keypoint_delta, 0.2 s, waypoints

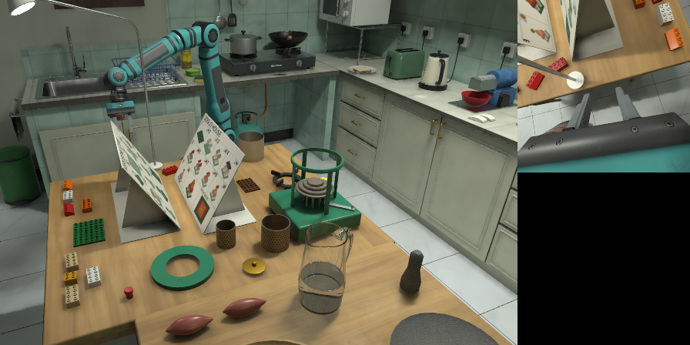R -566 655 1606, 17 87 -46, -94 0 -35, 43. Base. Camera 811, 0 47 88, 100 -1 0

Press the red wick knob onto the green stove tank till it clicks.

R500500500 B501459524
